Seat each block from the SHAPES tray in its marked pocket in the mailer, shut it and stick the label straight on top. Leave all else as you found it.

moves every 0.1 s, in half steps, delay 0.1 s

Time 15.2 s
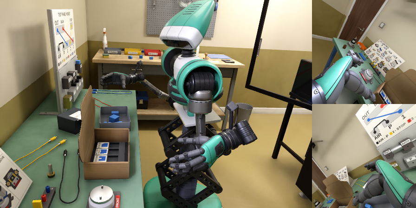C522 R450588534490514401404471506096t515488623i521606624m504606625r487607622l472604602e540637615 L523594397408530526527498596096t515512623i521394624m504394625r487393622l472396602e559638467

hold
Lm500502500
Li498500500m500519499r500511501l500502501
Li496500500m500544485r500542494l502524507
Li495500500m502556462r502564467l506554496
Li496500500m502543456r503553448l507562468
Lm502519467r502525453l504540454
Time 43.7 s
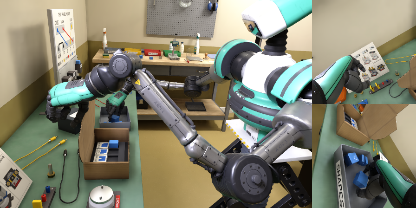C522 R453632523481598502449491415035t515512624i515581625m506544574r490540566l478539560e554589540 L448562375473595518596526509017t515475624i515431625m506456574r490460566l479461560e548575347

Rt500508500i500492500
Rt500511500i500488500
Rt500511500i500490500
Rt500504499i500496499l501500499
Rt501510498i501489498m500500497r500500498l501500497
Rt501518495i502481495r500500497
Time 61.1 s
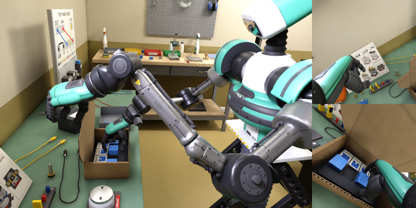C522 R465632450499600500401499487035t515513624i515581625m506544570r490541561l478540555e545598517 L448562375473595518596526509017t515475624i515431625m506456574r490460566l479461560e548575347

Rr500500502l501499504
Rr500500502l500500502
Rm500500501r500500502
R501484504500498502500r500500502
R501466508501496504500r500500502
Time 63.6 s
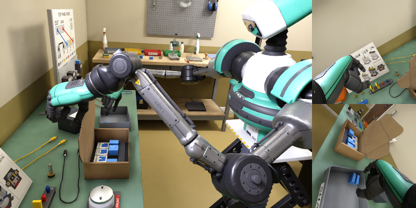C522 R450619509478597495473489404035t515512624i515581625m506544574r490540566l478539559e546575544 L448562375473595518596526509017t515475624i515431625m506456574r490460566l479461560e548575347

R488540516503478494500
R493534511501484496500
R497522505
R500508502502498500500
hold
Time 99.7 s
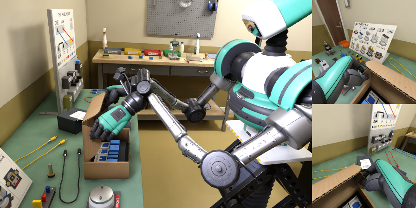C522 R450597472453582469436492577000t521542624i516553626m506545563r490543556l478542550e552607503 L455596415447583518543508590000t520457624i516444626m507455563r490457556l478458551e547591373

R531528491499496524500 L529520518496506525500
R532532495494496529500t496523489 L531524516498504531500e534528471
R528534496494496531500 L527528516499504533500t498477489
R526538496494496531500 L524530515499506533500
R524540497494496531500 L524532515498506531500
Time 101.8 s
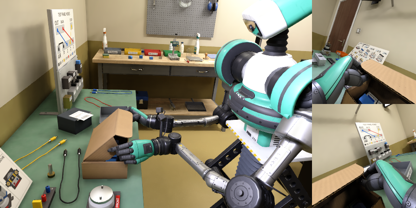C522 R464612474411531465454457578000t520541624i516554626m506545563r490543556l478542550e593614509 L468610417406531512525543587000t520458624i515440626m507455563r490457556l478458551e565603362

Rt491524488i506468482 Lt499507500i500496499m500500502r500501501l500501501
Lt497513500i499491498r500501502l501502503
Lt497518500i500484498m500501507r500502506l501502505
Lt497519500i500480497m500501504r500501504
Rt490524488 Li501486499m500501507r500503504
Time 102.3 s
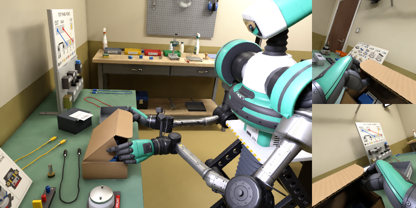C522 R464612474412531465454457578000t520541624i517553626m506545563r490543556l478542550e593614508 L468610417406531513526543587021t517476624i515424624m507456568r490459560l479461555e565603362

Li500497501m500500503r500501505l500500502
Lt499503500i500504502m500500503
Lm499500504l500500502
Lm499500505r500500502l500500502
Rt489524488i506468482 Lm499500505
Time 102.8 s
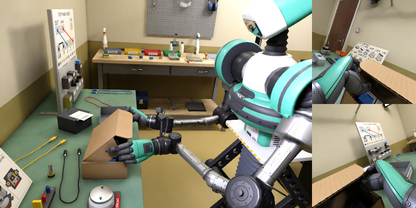C522 R464612474412531465454457578000t519541624i517553626m506545563r490543556l478542550e593614508 L469610417406531513526543587029t515484624i515422625m506457572r490460565l478461558e565603362

L498500498m500499506l500500502
L507498495
L517496493m500498504
L521494493m500499501
L525492488m500500498
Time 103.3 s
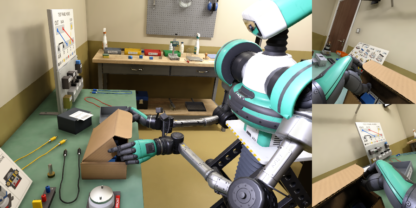C522 R464612474412531465454457578000t519540624i516553626m506545563r490543556l478542550e593614508 L472609416406531513526543587030t515484624i515422625m506456578r490460566l478461560e567603360

L529490480
L536488471500500498500
L539482474497506494500m500500498
L540476484494512489500e519484449
L529470494489516481500
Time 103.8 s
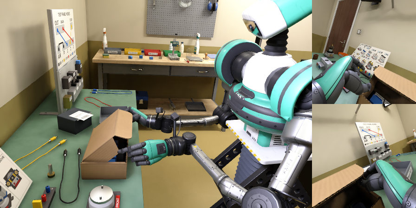C522 R464612474412531465454457578000t519540624i516553626m506545563r490543556l478542550e593614508 L481606411408535516530543585029t515484624i515423625m506456575r490460566l478461560e572603352

L516468502487520478500
L507466509486524476500
L502464514486524474500
L497462521484522474500
L492462525484522474500e461474498
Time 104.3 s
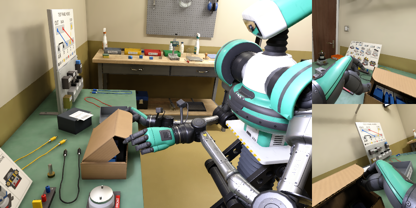C522 R464612474412531465454457578000t519540624i516553626m506545563r490543556l478542550e593615508 L485596414424559527558543569029t515484624i515423625m506456574r490460566l478461560e570595342

L484462533486522472500e452472507
L479460535486522472500e446472518
L475460538486522472500e443472526
L473464540484522472500e442470533
L471470540484522474500e443466537
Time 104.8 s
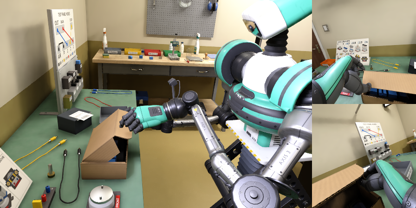C522 R464612474412531465454457578000t519540624i516553626m506545563r490543556l478542550e593615508 L481588423446578531579534551029t515484624i515423625m506456574r490460566l478461560e559589345

Rt488525488 L471476539486522474500
L471484537486522474500
L471490535486522474500
L470500531486524474500
L471508526488524475500
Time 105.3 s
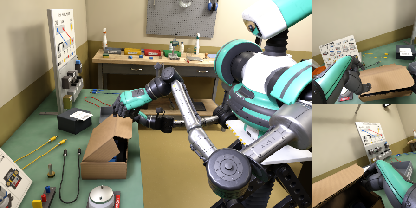C522 R464612474412531465454457578000t519540624i516553626m506545563r490543556l478542550e593615508 L475584434474593528594517529029t515484624i515423625m506456574r490460566l478461560e545580356

L473514524489524477500
L477518520489522481500
L482522515492516485500
L487526510495510491500
L493518505
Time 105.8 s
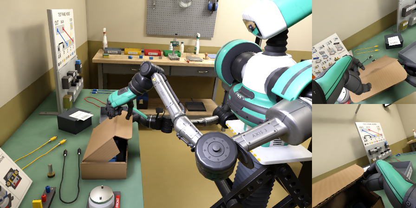C522 R464612474412531465454457578000t519540624i516553626m506545563r490543556l478542550e593615508 L470589439498598521600500508029t515484624i515423625m506456574r490460566l478461560e539575365

hold
L500500500
hold
hold
L503504493
L506508487500498502500
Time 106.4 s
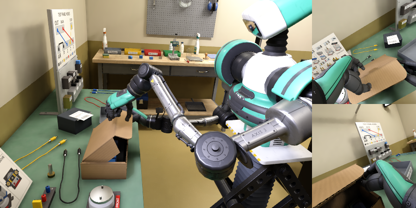C522 R464612474412531465454457578000t519540624i516553626m506545563r490543556l478542550e593615508 L470590439498598521600500508029t515484624i515423625m506456574r490460566l478461560e539575364

L506510485
L504510487500498502500
L503512493
L501512496
L500508498
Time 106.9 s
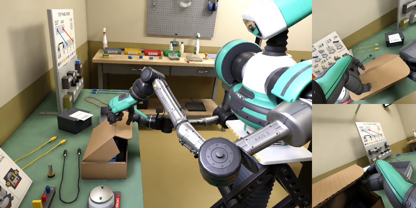C522 R464612474412531465454457578000t519540624i516553626m506545563r490543556l478542550e593615508 L471593436496598521600502510029t515484624i515423625m506456574r490460566l478461560e541578361

hold
hold
hold
R498500500500500500500
hold
hold
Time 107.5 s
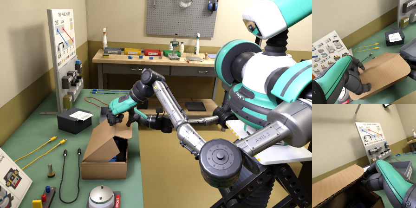C522 R464612474411530466456457579000t518540624i516552626m506545563r490543556l478542550e593615508 L471594436496598521600502510029t515484624i515423625m506456574r490460566l478461560e541578361

hold
hold
R500500500500500500500
hold
hold
Rt489527487
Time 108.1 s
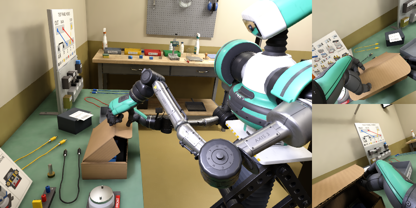C522 R463612474411530467456457579000t518540624i516552626m506545563r490543556l478542550e593615507 L471594436496598521600502510029t515484624i515423625m506456574r490460566l478461560e541578361

Rt494522490i505474487 L500500502
R500504498502496498500t496508497i502490496 L498504502500500502500
R502510498501494496500t500499500i500501500 L497508505
R502510498t499498500i500501500 L497508505499498504500
R502506498502498498500t499498500i500501500 L497508505
R508500503t499497500i500501499 L496506503
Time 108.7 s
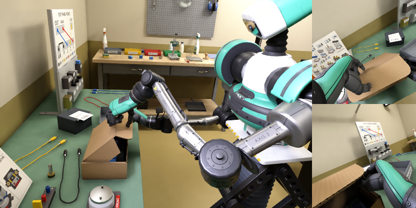C522 R464613474412532465454458578000t519538625i516556626m506545563r490543556l478542550e593615508 L471595437494598520599504510029t515484624i515423625m506456574r490460566l478461560e542578362

R517494508t499495500i499504499m500500501r500500501l500500501 L498504500
R522490513t498490500i499511499m500498504r500498504l500499503
R523490517t497489500i499512500m500497506r500497505l501497504
R528488526i499508500m500499505r500498506l500499504
R533484536t497494499m500500503l500499503
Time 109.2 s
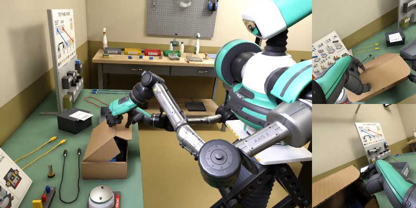C522 R468612476412532465453458577010t517528625i515564625m506543566r490541559l478540553e597613511 L470596437494598520599504510029t515484624i515423625m506456574r490460566l478461560e542579362

R536468537504496497500m500500502l500500502e532476552
R531452530507490493500t499501499m500500502r500500502e517466572
R501440518512482486500t500503500m500500502r500500502l501500502e471462591
R465432507518478481500m500500502r500500502e418452603
R439436497519476477500m500500502r500500502e383440602
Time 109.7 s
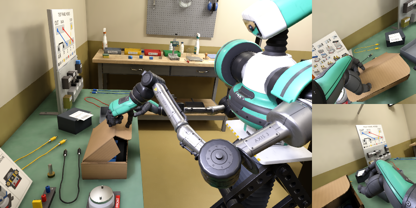C522 R474600484419541459443456569015t515525624i515568625m507543570r490540564l479539557e595604533 L471596437493598520599505511029t515484624i515423625m506456574r490460566l478461560e542579362

R426444492519474475500m500500502r500500502l500500502e371426585
R418458490519476475500m500500502e371424561 L500504500500500502500
R411466487519478475500 L504504499501500504500
R406480481519478475500m500501502 L506506499501500506500
R407492473517476475500 L506506501499502506500
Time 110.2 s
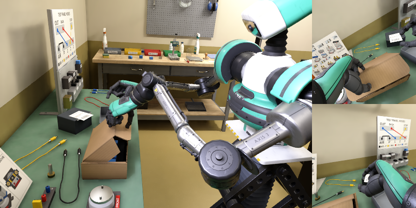C522 R453589481441565453420461546014t515526624i515568625m507542573r490540566l479539559e562586546 L471596437491598520599506511030t515484624i515422625m506456574r490460566l478461560e542580361

R415508460517474475500 L506506501499502504500
R426520448515472478500 L506506501499500504500
R440532434514468482500 L506508501501500504500i500502500
R453542426514468484500 L504506501501500504500
R464550418512468484500 L504504499
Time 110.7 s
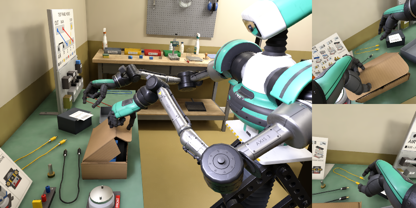C522 R435593470466581452406473521015t515526624i515568625m507543574r490540566l479539559e543581536 L472598438487597520599511510030t515484624i515421625m506456574r490460566l478461560e543581360

R471556413510466484500 L502504500500500502500i500503500
R477564410510466486500
R483570410510466486500
R492574414508470489500
R497574424509474491500
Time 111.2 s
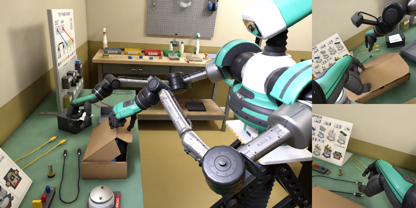C522 R428609449493589454402486488015t515526624i515568625m507543574r490540566l479539559e528579517 L472598438486597520599513510030t515484624i515422626m506456574r490460566l478461560e544581360

R504568447505482493500 Li500503499
R510558470501490496500 Lt500498499
R515540490
R518518497 Li500503500
R518508501 Li500502500
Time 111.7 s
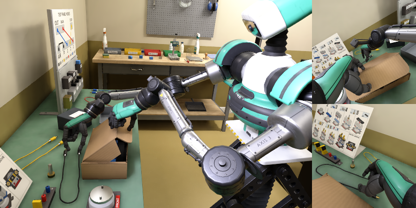C522 R430625437505590457404493473015t515526624i515568625m507543574r490540566l479539559e525580504 L472598437486597520599512510030t515484624i515422625m506456574r490460566l478461560e544581360

R518506499 Lt500495500i500505500m500500499r500499499l501500499
R512504500 Lt501493500i501507500m500500497r500500497l501500497
hold
Rt500497501 Lt500493499i501507499m500500497r500500497
Rt500496501 Lt500495500i500505500m500500497r500500497l500500498
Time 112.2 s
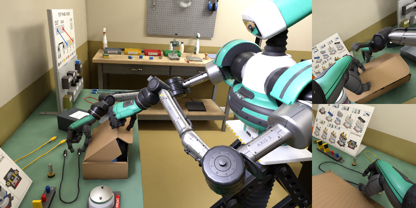C522 R433626437505590457404493473012t515529624i515568625m507543574r490540566l479539559e527582507 L472598437486597520599512510024t516480624i516426625m506456571r490460564l479461557e544581360

Lt500497500i500503500m500500497l500500498
Lt500499500i500501500r500499498l500499498
Rt500497501 Lt499500500
L502504502499500504500m500500501r499499501l500500501
Rt501496500 L502510502499500506500t500501500i499500500m500500502
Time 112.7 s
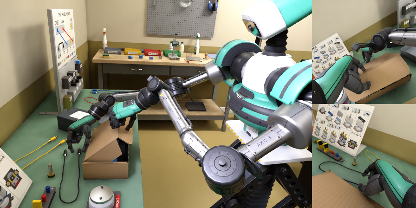C522 R433626437505590457404493473014t515527625i515568625m507543574r490540566l479539559e527582507 L472598438485597519599514510022t515479624i515427625m506456568r490459561l479460555e544581360

L500512500499500508500t500501500m500500503r500500502l500501502
L500512500499500508500i500499500r500500502
L500514500499498508500m500500502l500500502
L500514500499498508500
Rt500495501 L496516499499500506500r500500501
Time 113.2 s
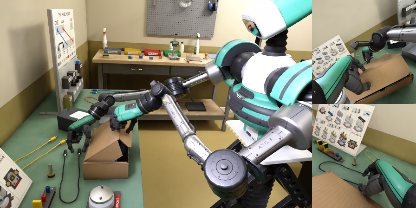C522 R433626437505590457404493473013t515527624i515568625m507543574r490540566l479539559e527582507 L472601438478596518597521511024t515480624i515426625m506456572r490459564l478461558e546584359

L490520497m500500501
L483520496500500498500
L481518497501498496500t500499500r500500501
L488512498
Rt501495501
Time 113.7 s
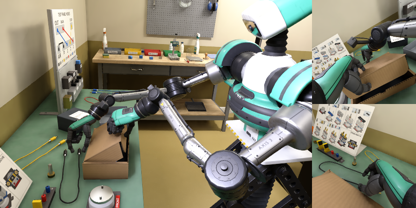C522 R433626437505590457404493473014t515527624i515568625m507543574r490540566l479539559e527582507 L469605437479596519597519511028t515484624i515426625m506456572r490459565l478460558e546584359

L496504499500500500500
Lm500500501
Rt501495500 L498502498
hold
L500506498499500504500
L500510500499500506500
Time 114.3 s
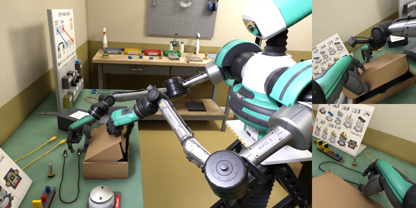C522 R433626437505590457404493473014t515527624i515568625m507543574r490540566l479539559e527582507 L469605437479596519598519511028t516484624i515426625m506457573r490459565l478460558e546584359

Rt501494501 L500512498499500508500
L502512498499500508500
L502512498499498508500
L500512498499498508500t499496500
L500512498499500506500
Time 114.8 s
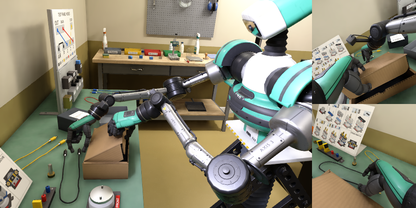C522 R433626437505590457404493473014t515526624i515568625m507543574r490540566l479539559e527582507 L469607437473595518596525510028t516485624i515426625m506457573r490459565l478460558e548586358

Rt501494500 L502512500499500506500e505502493
L502514500499500508500e505502493
L504512497499500508500
L504512497499498508500
L506512499499498508500
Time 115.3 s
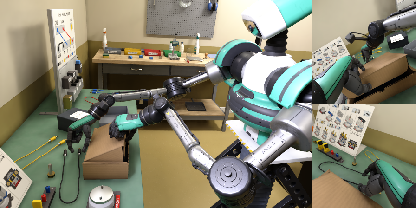C522 R433626437505590457404493473014t515527624i515568625m507543574r490540566l479539559e527582507 L470609437467593517594532510029t515485624i515425625m506457573r490459565l478460558e550587357

L514512500499500506500
Rt500493501 L520512501499500504500
L520510501
Rt500496501 L518510501500500498500
L512510500501500492500t500497500i500506500
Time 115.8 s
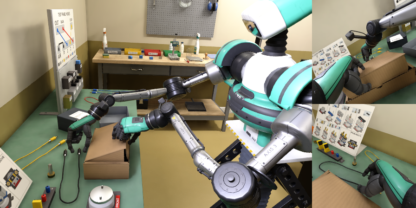C522 R433626437505590457404493473019t515521625i515568625m507543574r490540566l479539559e527582507 L474612438462591516593537510029t515483624i515421626m506456573r490459565l478460558e552590356

Rt500502500 L506510499503500490500t500496500i500509500m500500499r500500499l501500499
Rt500505499 L504508499502500488500t501494499i501511499m500500497r500500497l501500498
Rt500505499 L502508500500500488500t500496499i501509499
L502506500501500490500t500498500i501506499m500500497
Rt500502500 L502506500501500490500t500499500m500500499
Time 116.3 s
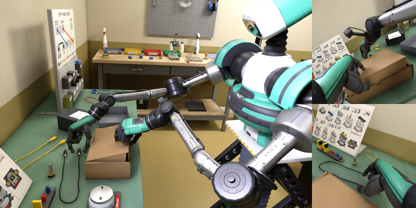C522 R433626437505590457404493473016t515524624i515568625m507543574r490540566l479539559e527582507 L475613438470594518595529510024t515479624i515424626m506456571r490459563l479460557e552590356

L500508500500500488500
L500508500500500488500t500501500i500504500m500500501r500500501l500500501
L500506500502498488500i500503500m500500502
L500506500503498490500t500503500i500501500
L500506500501500490500i500500499r500500501l500500501
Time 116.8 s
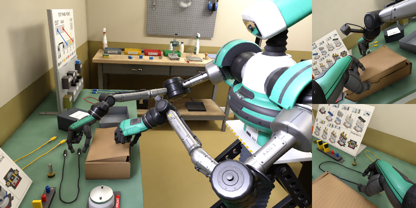C522 R433626437505590457404493473014t515526624i515568625m507543574r490540566l479539559e527582507 L476615438480596519598519511025t515480624i515424626m506456571r490460563l479460557e551589358

L500506500501500490500m500500501
L498506498501500490500t500502500i500499500m500500503r500500502l500500502
L498508498501500490500t500502500r500500502
L498506498501500492500
L500504500501500494500
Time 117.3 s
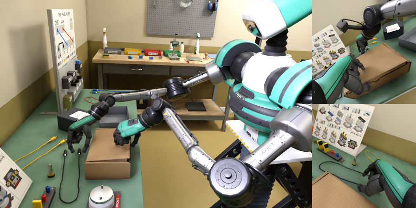C522 R433626437505590457404493473014t515526624i515568625m507543574r490540566l479539559e527582507 L476616438488597519599510511028t515483624i515423625m506457574r490460565l478461559e550588359

L500506500e496494499
L498506498499500496500
L498508498501500494500
hold
L500506500499500496500i499499501
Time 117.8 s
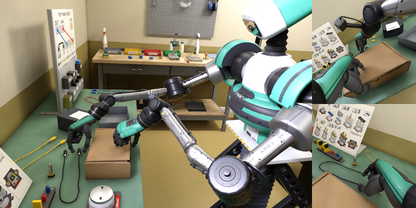C522 R433626437505590457404493473014t515526624i515568625m507543574r490540566l479539559e527582507 L476617438492598520599506511029t515483624i515423625m506456574r490460566l478460559e549588359

L498506498499500494500
L498508498
L498506498501498496500
hold
L500506498
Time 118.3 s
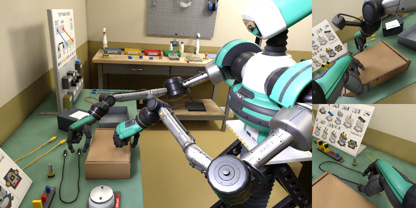C522 R433626437505590457404493473014t515526624i515568625m507543574r490540566l479539559e527582507 L476618438495598520599503511029t515484624i515423626m506456574r490460566l478460559e549587359

hold
Li500498500
R498498500502500500500t499498500i500502500 L500502498t500497500i500505499
R493486505502504502500 L500484498t500491500i500511499
R489474510505510503500t500498500i500501500 L497468496500504500500t500488500i500513500
R489468520509520507500 L493464495499510504500t500499500i500501500
R490470530511526508500 L488474488499516508500t500491498i501508498m500500498r500500499l501500499
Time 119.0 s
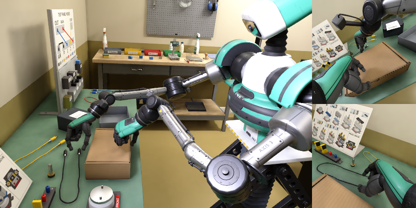C522 R431622439501592460403492478017t515524624i515569625m507544574r490540566l479539559e527581509 L476613437495598520600503509015t515475624i515433626m506456574r490460566l478460559e548586358

R494472541514528510500e505492532 L486484484500524512500t500499500i500502500m500500499r500500501l501500500
R494472555516528512500 L483490480500530514500t500497500i500503500m500500501
R496472567516528512500 L483494478500532514500t500499501m500500501r500500501
R499478579516530512500 L480496477500534514500t501492499i501508498m500500499r500500499
R503480591518528514500 L480496477500534514500t502482495i503518494m500500497r500500497l500500497
